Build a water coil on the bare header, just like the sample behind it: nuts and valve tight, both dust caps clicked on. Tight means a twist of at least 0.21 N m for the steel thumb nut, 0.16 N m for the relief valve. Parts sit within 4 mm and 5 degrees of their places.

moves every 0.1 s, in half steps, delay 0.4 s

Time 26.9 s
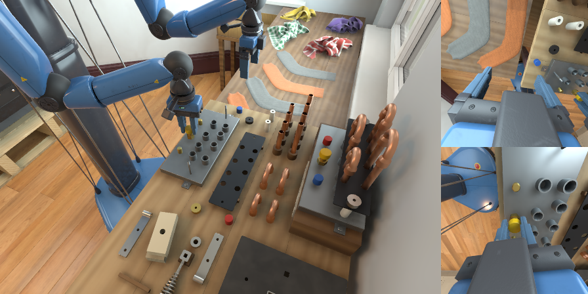C549 R469644395500600500595500470026e391592380 L521624449500600500458500409094e447589469

R500500500498602500500
R500500500500602498500
R500500502498604498500
R500500502498604500500
R500500502500602500500
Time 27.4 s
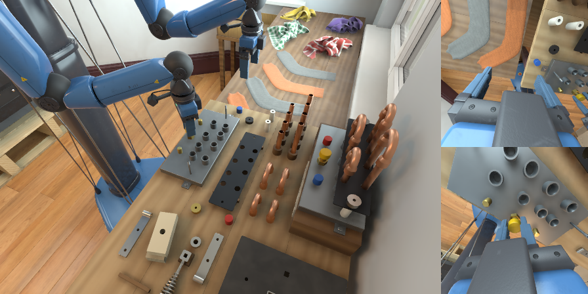C549 R469644395500600500528500404026e391592380 L521624449500600500458500409094e447589469

R500500502500602500500
R500500502500604500500
R500500502500602500500
R500500502500602500500
R500500502500604500500
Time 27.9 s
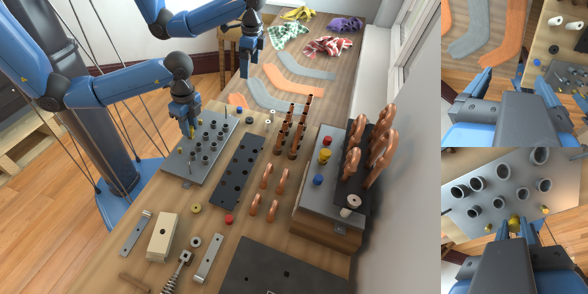C549 R469644395500600499436500423026e391592380 L521624449500600500458500409094e447589469

R500500502500604500500
R500500502500602500500
R502500502500602500500
R502500502500604500500
R502500502498596498500
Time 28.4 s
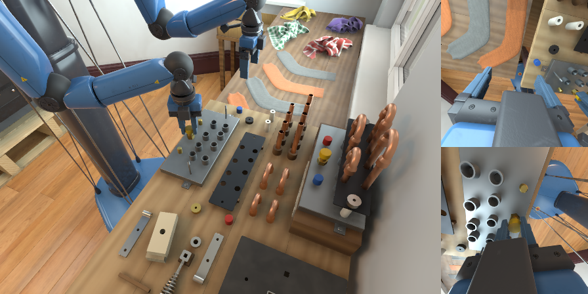C549 R469644395499600500401499511026e391592380 L521624449500600500458500409094e447589469

R502500502500560500500
R502500502500522500500
hold
hold
R502500502500498498515
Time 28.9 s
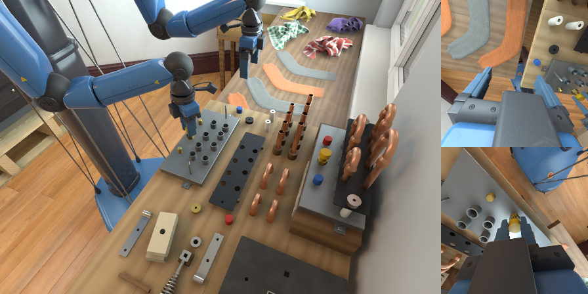C549 R469644395500600500456500590027e391592380 L521624449500600500458500409094e447589469

R502500502500498498509
hold
hold
R500500500500492500500
R498498500500456500500
R498498500500420500500
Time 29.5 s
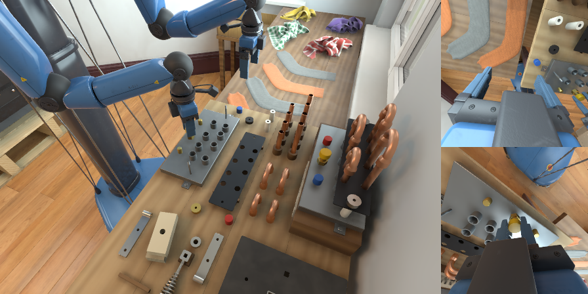C549 R469644395500600500460500592032e391592380 L521624449500600500458500409094e447589469

R500500500500404500500
R500500500500398500500
R500500500500398500500
R500500500500400502500
R500500500500400502500
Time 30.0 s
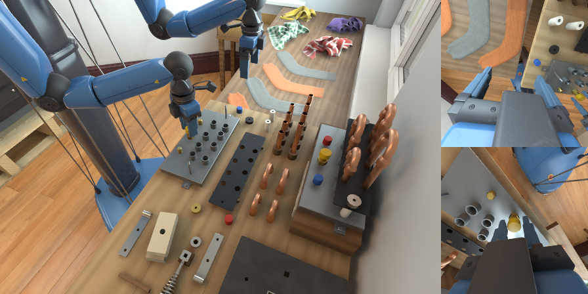C549 R469644395500600500433500575035e391592380 L521624449500600500458500409094e447589469

R500498500500398500500
R498498500500398500500
R500500500500400500500
R500500500500400500500
R500500500500400500500
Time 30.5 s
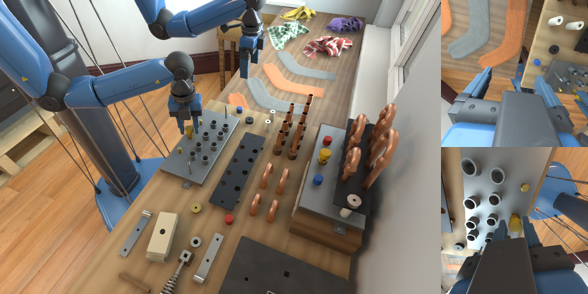C549 R469644395499600500401499488035e392592381 L521624449500600500458500409094e447589469

R500500500500398502500
R500500500500398502500
R500498500500400500500
R500500500500400500500
R500500500500398500500
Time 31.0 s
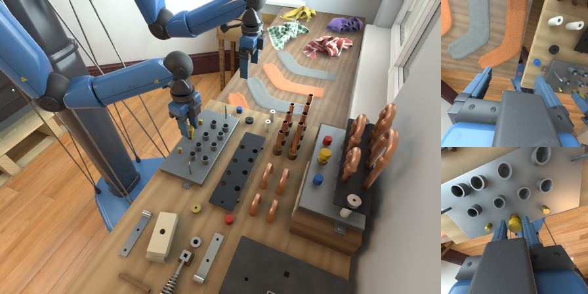C549 R469644395500600499453500412035e391592380 L521624449500600500458500409094e447589469

R500500500500398500500
R498498500500400500500
R498498500500400500500
R500500500500400500500
R500500500500400502500
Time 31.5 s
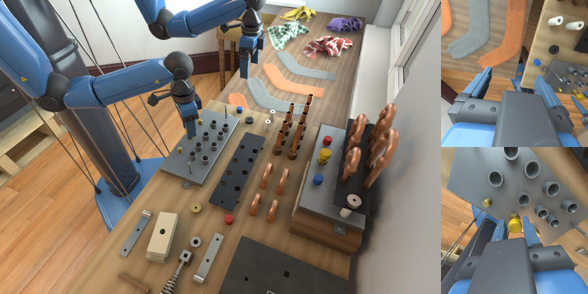C549 R469644395500600499546499411035e391592380 L521624449500600500458500409094e447589469

R500500500500398502500
R500500500500398500500
R500500500500400500500
R500500500500408500500
R500498500500442500500
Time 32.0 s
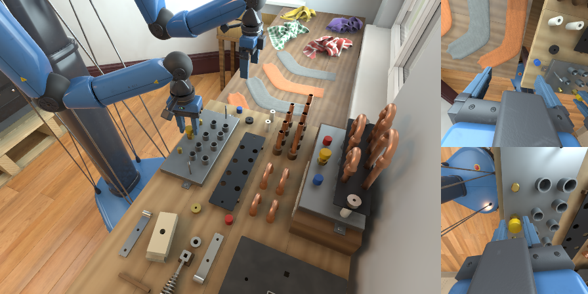C549 R469644395500600500599500487035e391592380 L521624449500600500458500409094e447589469

R500498500500480500500
hold
R500500500500500500464
hold
hold
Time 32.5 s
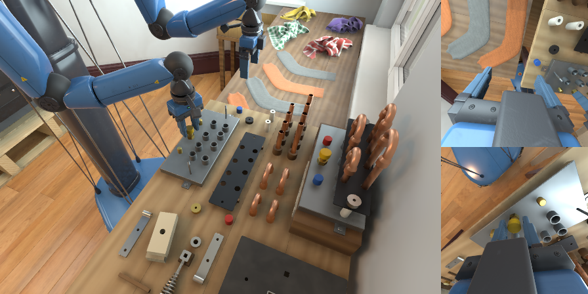C549 R469644395500600500577500564035e391592380 L521624449500600500458500409094e447589469

hold
hold
hold
R500500502500506498500
R500500502500542498500
R500500502500582498500
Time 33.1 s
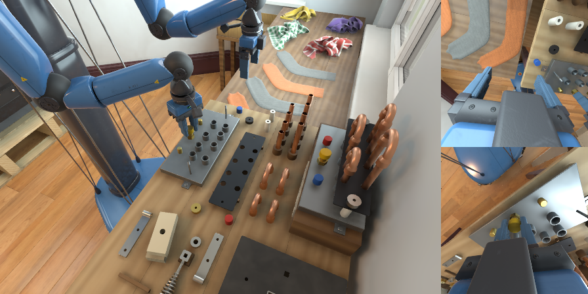C549 R469644395500600500576500565027e391592380 L521624449500600500458500409094e447589469

R500500502500598498500
R500500502500600498500
R502500502500600498500
R502500502500600498500
R502500502500602498500
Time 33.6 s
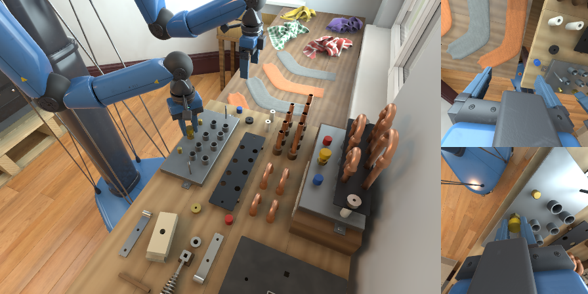C549 R469644395500600499596500529026e391592380 L521624449500600500458500409094e447589469

R502500502500602498500
R502500502500600498500
R502500502498600498500
R502500502498600498500
R500500500498600498500
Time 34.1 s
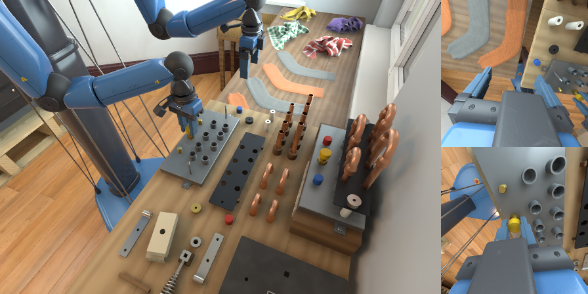C549 R469644395499600499579500439026e391592380 L521624449500600500458500409094e447589469

R500500500498602498500
R500500502498600498500
R502500502498600498500
R500500502500600500500
R500500502500600500500
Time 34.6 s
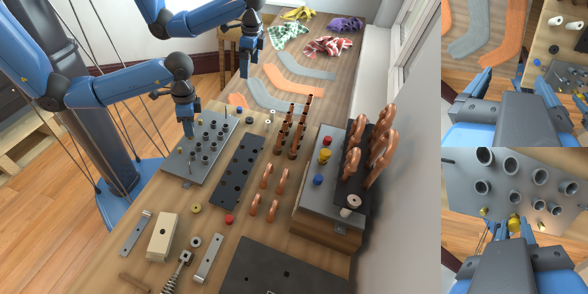C549 R469645395499600500496500400026e391592380 L521624449500600500458500409094e447589469

R500500502500600500500
R500500502500600500500
R500500502500600500500
R500500500500602500500
R500500500500604500500
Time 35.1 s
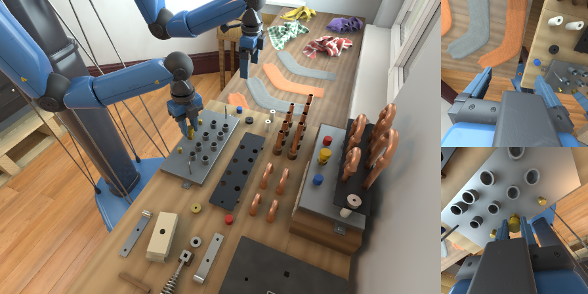C549 R469645395500600500416500446026e391592380 L521624449500600500458500409094e447589469

R500500500500604500500
R500500500498598500500
R500500500498574500500
R500500500500546498500
R498500500500522498500
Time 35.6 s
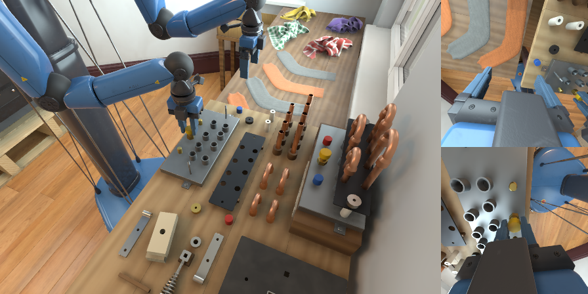C549 R469645395499600500407499537027e391592380 L521624450500600500458500409094e447589469

R498500500500508500500
hold
hold
R498500500500502500514
R498500500500502500509
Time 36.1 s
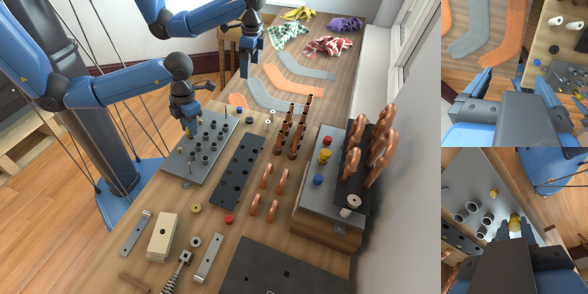C549 R469645395500600500434500575027e391592380 L521624449500600500458500409094e447589469

hold
hold
hold
hold
hold
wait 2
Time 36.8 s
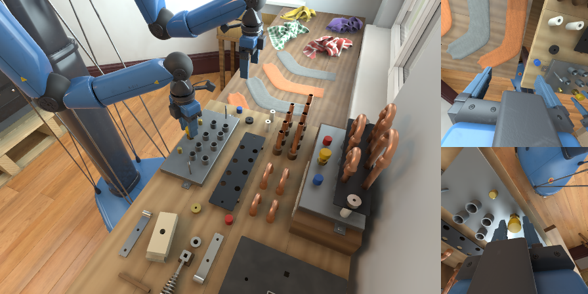C549 R469645395500600500435500576035e391592380 L521624449500600500458500409094e447589469

R500474500500496500504
R502448498500492500500
R506436487500490500500
R511440469500486502500
R523464445500484502500
R533490422500482500500
R536504411500480500500
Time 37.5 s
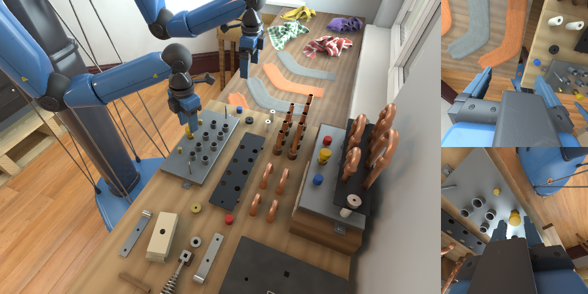C549 R470637394500600500432500573039e392592380 L521624449500600500458500409094e447589469

R539508407500480500500
R537510407500482500500
R537510409498482500500
R539510409498480500500
R539510407498480500500
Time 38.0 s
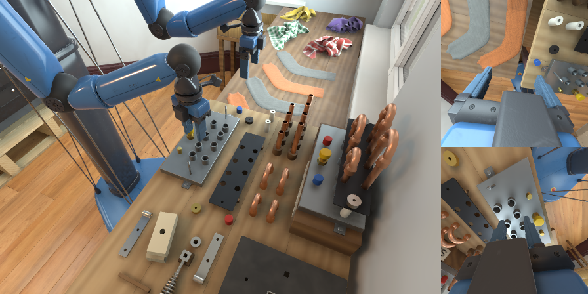C549 R477632376500600500420500561039e399591378 L521624449500600500458500409094e447589469

R537510407498480498500
R537510409500482498500
R536508411500482500500
R536508413498482500500
R533512422498484500500
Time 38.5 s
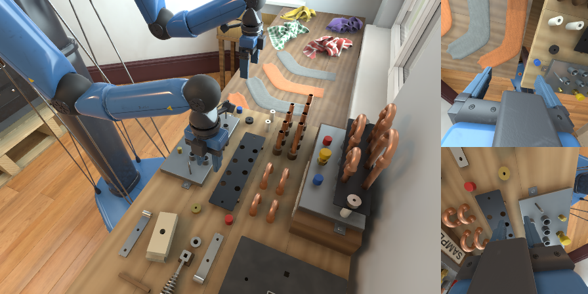C549 R488635350499600500411500545039e410587370 L521624450500600500458500409094e447589469

R526514437498486500500
R516520460498490498500
R509526479500494498500
R504518490500496500500
R500508498
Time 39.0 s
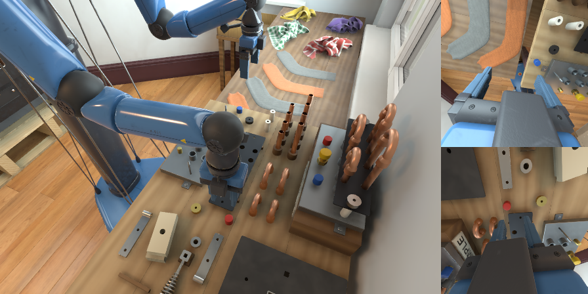C549 R498638327499600500404499530039e423578359 L521624449500600500458500409094e447589469

hold
R500502502
hold
hold
hold
